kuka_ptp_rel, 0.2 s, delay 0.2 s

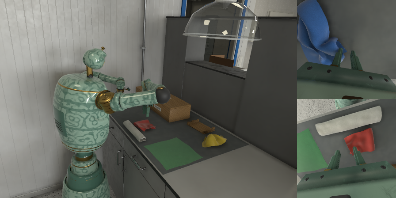R joints 126 56 -110 130 -106 100 -128, 371 -227 1042, -1 0 -100, 23 97 0, 39. L joints 97 49 -99 104 -124 98 5, 482 247 932, 1 2 -100, -35 -94 -2, 26. Torso joints 317. Base. Camera -532 -1219 1644, 64 69 -34, 74 -67 5

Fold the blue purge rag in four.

L: PTP_REL {A1 -0.30, A2 -0.02, A3 -0.04, A4 -0.18, A5 -0.10, A6 -0.29, A7 0.01}
